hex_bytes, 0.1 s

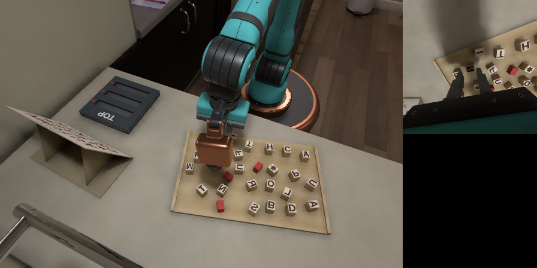R 55 518 397, 0 100 0, 96 0 -27, 30. Camera 1363, 1 79 61, 100 -2 0

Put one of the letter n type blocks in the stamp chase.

805802844800800800BAA
